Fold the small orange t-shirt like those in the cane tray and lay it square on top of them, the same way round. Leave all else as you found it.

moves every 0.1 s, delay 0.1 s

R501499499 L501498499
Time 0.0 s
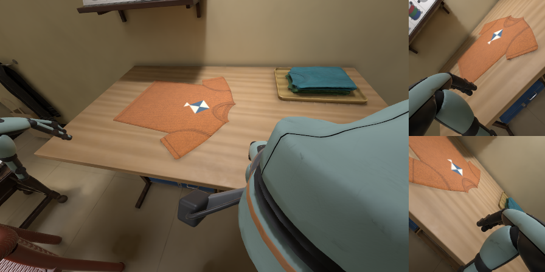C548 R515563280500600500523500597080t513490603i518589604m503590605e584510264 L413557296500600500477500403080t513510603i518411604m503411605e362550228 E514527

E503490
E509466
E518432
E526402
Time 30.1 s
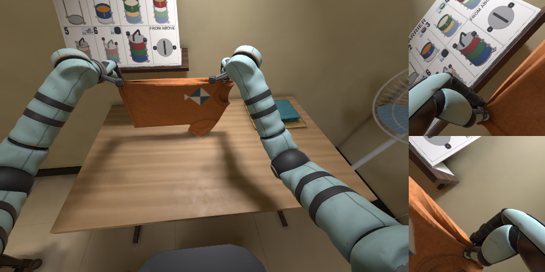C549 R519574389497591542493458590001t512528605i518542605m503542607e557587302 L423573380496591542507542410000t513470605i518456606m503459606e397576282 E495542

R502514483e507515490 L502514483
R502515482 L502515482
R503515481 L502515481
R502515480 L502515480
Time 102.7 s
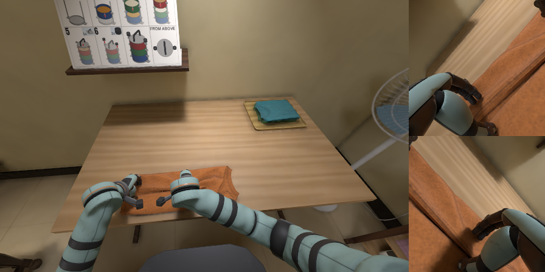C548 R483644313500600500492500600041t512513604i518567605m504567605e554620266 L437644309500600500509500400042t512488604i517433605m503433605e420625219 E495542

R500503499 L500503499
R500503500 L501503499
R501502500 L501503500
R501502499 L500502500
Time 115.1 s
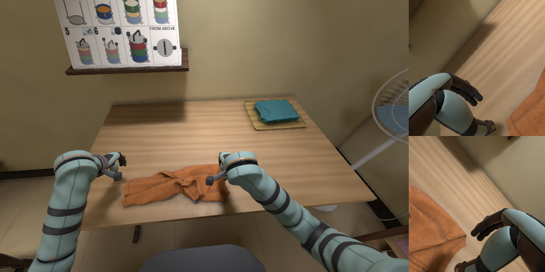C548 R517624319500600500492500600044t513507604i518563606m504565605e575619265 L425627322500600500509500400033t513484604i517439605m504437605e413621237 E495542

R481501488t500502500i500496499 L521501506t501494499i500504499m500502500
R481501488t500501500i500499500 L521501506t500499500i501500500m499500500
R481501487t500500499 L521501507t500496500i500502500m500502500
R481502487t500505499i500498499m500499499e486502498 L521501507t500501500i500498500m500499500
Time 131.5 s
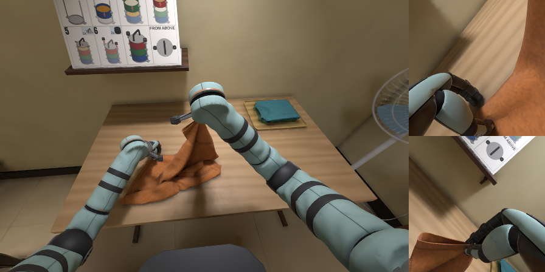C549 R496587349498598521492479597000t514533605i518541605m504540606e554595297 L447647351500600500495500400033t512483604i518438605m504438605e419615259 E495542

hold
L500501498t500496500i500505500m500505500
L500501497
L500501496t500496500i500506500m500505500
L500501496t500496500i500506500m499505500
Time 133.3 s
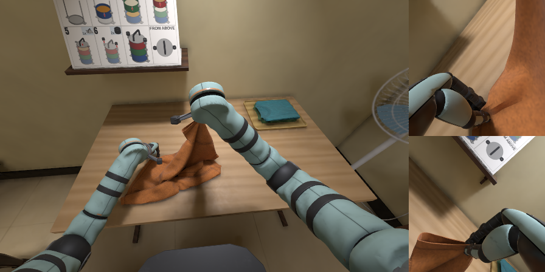C549 R496587349498598521492479597000t514533605i518541605m504540606e554595297 L447647348500600500495500400001t512471605i519457606m503458606e419616257 E495542

Lt503476490i497516492
hold
hold
hold
R501497497 L498496498
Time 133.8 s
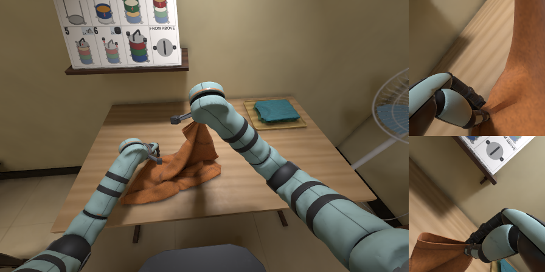C549 R496587349498598521492479597000t514533605i518541605m504540606e554595297 L447647348500600500495500400000t512469605i519457606m502458606e419616257 E495542

R502495495e503497502 L496491497501499500500
R502495494e506495504 L495487496502498500500
R503494493e505496503 L495485495
R503494493e502498501 L496485495501499500500
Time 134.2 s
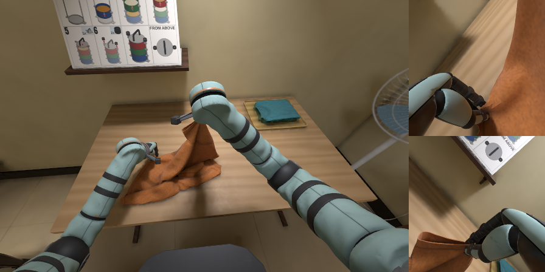C549 R497586348498598521492479597000t514533605i518541605m504540606e555594298 L446644347500600501497501400000t512469605i519457606m502458606e418617255 E495542

R503494494 L496485495501498500500
R503495494 L495485495501498501500
R503495494 L494485495501499501500
R503495494e500500501 L494485494501499500500
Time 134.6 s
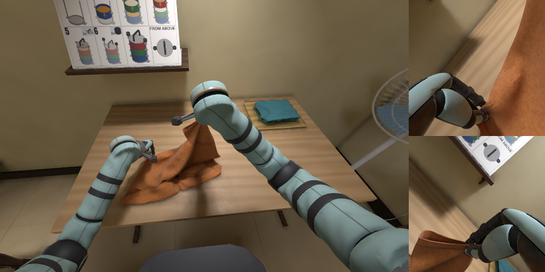C549 R498585346498598521492479597000t514533605i518541605m504540606e555594298 L443638345500600503499503400000t512469605i519457606m502458606e417617255 E495542

R503495493e502497502 L495485494501498500500
R503494493e503496503 L495484494501498500500
R503494494e503496503 L494484493502499500500
R503495494e500499501 L494485493502499500500
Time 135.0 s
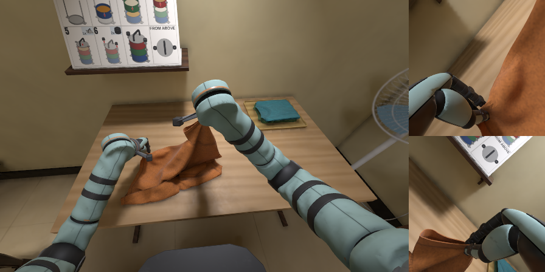C549 R499583343498598521492479597000t514533605i518541605m504540606e555594298 L441632343500600504501504400000t512469605i519457606m502458606e416617254 E495542

R502494494e498501499 L494484493
R503494494e499500500 L493483492501499500500
R503495494e501498501 L493483492501498500500
R503495493e502497502 L493483491501498500500
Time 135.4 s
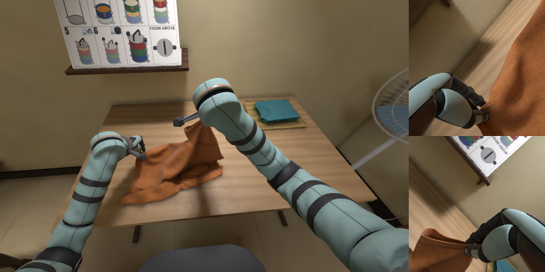C549 R500581341498598521492479597000t514533605i518541605m504540606e555594298 L437625340500600507503507400000t512469605i519457606m502458606e415617252 E495542

R503494493e503496503 L493483490502499501500
R503494494e502497503 L492483490
R503494494e502496502 L492483490501499500500e493498499
R503495494e505494504 L492482489501499500500
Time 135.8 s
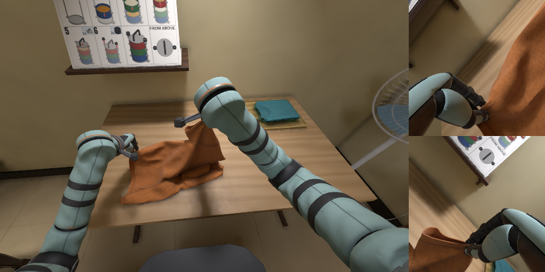C549 R501579339498598521492479597000t514533605i518541605m504540606e555593298 L434618336499600509505509401000t512469605i519457606m502458606e413617251 E495542

R503495493e509490506 L492482488501499500500
R503494493e515484510 L492482488501499500500
R503493493e519478513 L492482487502499500500
R503494494e517479511 L491482487502498501500
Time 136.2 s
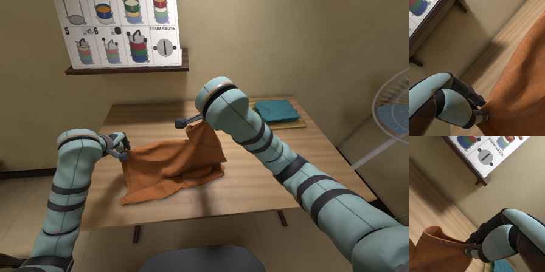C549 R502578337498598521492479597000t514533605i518541605m504540606e560589301 L430611332500599511506511401000t512469605i519457606m502458606e411616250 E495542

R503494494e513482508 L491481487
R503494493e511484507 L490481486501499500500
R503495493e510485506 L491482487501499500500
Re506491503 L495489492
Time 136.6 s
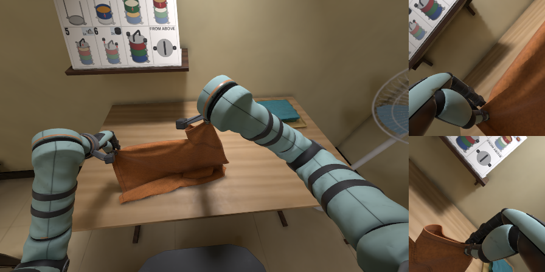C549 R503576335498598521492479597000t514533605i518541605m504540606e566580305 L426604326499599513508513401000t512469605i519457606m502458606e409616249 E495542

L499495497
hold
R501498498
hold
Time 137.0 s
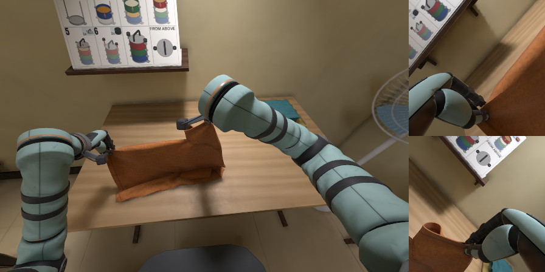C548 R503576334498598521492479597000t514533605i518541605m504540606e568578306 L424601324499599514509514401000t512469605i519457606m502458606e408615250 E495542

hold
hold
hold
hold
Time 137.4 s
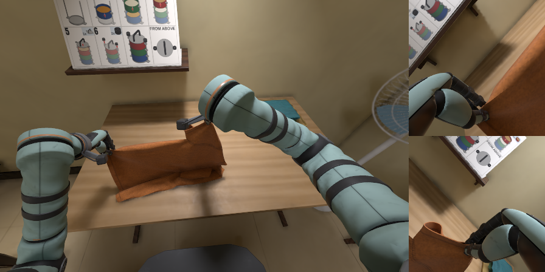C549 R503576334498598521492479597000t514533605i518541605m504540606e568577307 L424601324499599514509514401000t512469605i519457606m502458606e408615250 E495542

R501498498
hold
hold
hold
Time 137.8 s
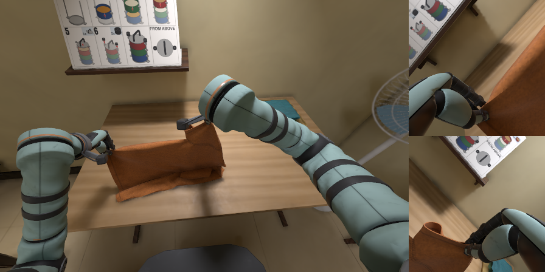C549 R503576334498598521492479597000t514533605i518541605m504540606e569577307 L424601324499599513509514401000t512469605i519457606m502458606e408615250 E495542

B501500500
B509500500
R501498499 B524500500
B537500500
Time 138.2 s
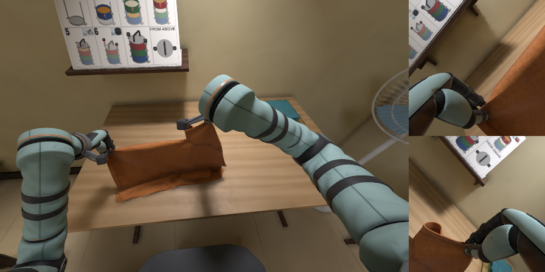C548 R503575334498598521492479597000t514533605i518541605m504540606e568577308 L424601325498599514509514401000t512469605i519457606m502458606e408615251 E495542

B545500500
B545500500
B537500500
B524500500
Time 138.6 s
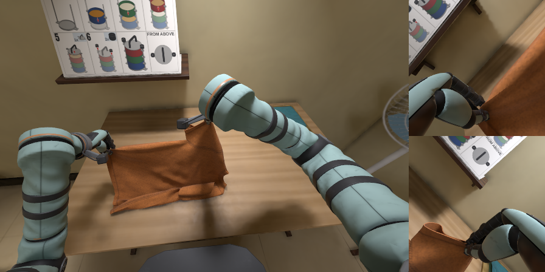C549 R503576334498598520492480598000t514533605i518541605m504540606e568577305 L424602324499599513509513401000t512469605i519457606m502458606e408615249 E495542

hold
hold
hold
hold
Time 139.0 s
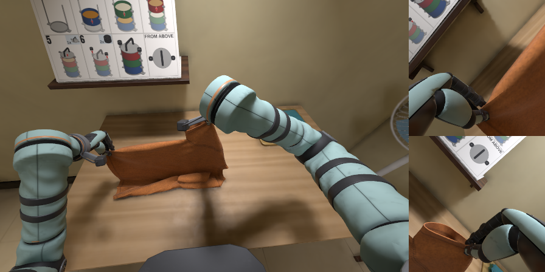C549 R503575333498598521492479597000t514533605i518541605m504540606e570575306 L424601323498599514509514401000t512469605i519457606m502458606e408615248 E495542

hold
hold
hold
hold
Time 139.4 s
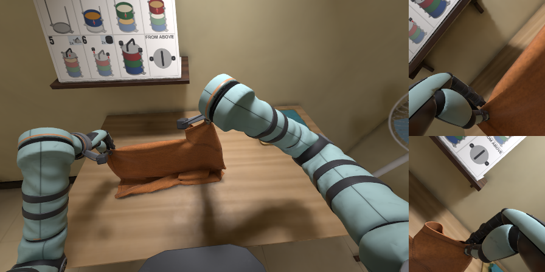C549 R503576334498598520492479598000t514533605i518541605m504540606e568577306 L424602325499599513509513401000t512469605i519457606m502458606e408615249 E495542

hold
L500498498
L501499500
R500501503 L501500502
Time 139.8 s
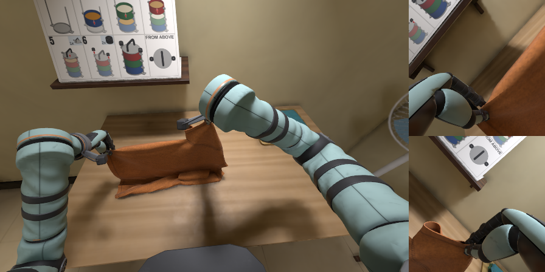C548 R503575334498598521492479597000t514533605i518541605m504540606e569577307 L424601324498599514509514401000t512469605i519457606m502458606e408615250 E495542

R499509513e495517493 L500504506
R498515522499500500500e499516493 L499507509
R498517526e501511495 L499509510499500500500
R499518526 L499509511
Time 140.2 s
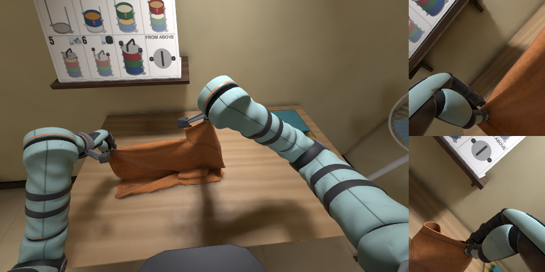C548 R502580339499598520492480598000t514533605i518541605m504540606e567582305 L424604327499599513509513401000t512469605i519457606m502458606e408615250 E495542

R499518524500500500500 L500509511
R498517523 L499509510500500500500
R498518522500500500500 L499509509
R499518521 L500509509
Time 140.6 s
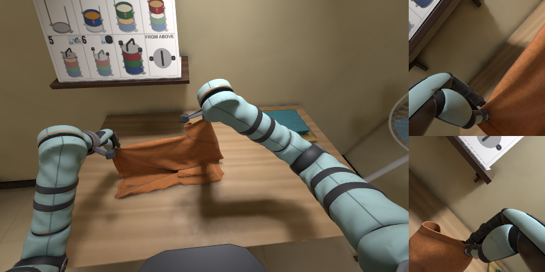C549 R501588350499598519492481598000t514533605i518541605m504540606e568584303 L423608332499599512509512401000t512469605i519457606m502458606e408615250 E495542

R499517520 L500509510500500500500
R499517519500500501500 L499509509499500500500
R500517518499500501500 L499510508
R500518516 L500510508
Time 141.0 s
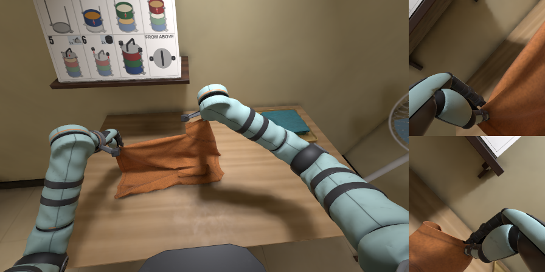C549 R500596360499598518492482598000t514533605i518541605m504540606e568584303 L423613337499599511509511401000t512469605i519457606m502458606e408615251 E495542

R499517515500500500500 L500510508499500500500
R499517514 L500510508
R499518513500500500500 L500510508
R500518512499500500500 L500510507499500500500
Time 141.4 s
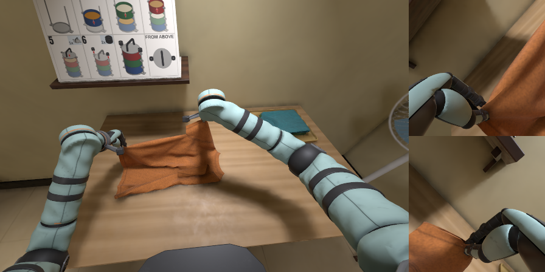C549 R500605367499599517492483598000t514533605i518541605m504540606e567584303 L422619341499600509509509401000t512469605i519457606m502458606e409614252 E495542

R500518512 L500511507
R500518511 L500511507499500499500
R500517510 L499510507
R499517510499499500500 L500510507499500500500
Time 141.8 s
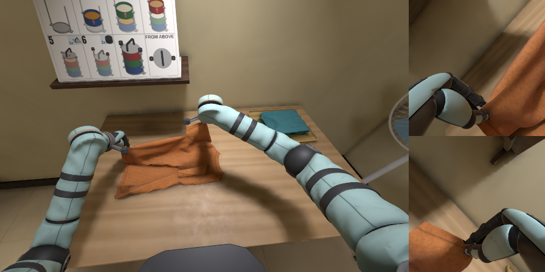C549 R500614373499599516492484598000t514533605i518541605m504540606e565585303 L422624344499600507509507401000t512469605i519457606m502458606e409614253 E495542

R499517509 L500510506
R500516509 L500510505
R500515507e493498501 L500510505499500500500
R500514506499500500500e493497501 L500510505
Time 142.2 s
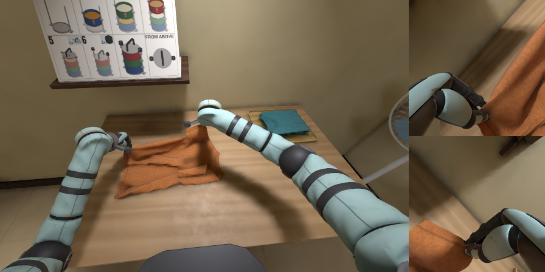C549 R499622377499599514491486599000t514533605i518541605m504540606e562586303 L422629347499600506509506401000t512469605i519457606m502458606e410614254 E495542

R501514506 L500509504499500500500
R501514506499500500500 L500509504
R500513506 L500508504499500500500
R500512505499500500500 L501508504499500500500
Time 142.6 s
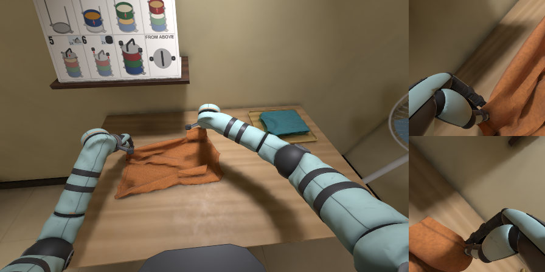C549 R499629381499599513491487599000t514533605i518541605m504540606e559585303 L421635350500600504509504400000t512469605i519457606m502458606e410614255 E495542

R500511505 L501508503499500500500
R500511504499500500500 L500508503499500500500
R501512504498500500500 L500508503499500500500
R501511503 L500508502499500500500
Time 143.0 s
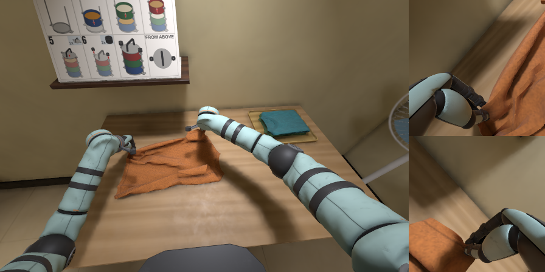C549 R499635383499599511491489599000t514533605i518541605m504540606e554585303 L421639352500600502509502400000t512469605i519457606m502458606e411613257 E495542

R500510502499500500500 L501507502499500500500
R501508501 L501505502499500500500
R501503500 L501502500
hold
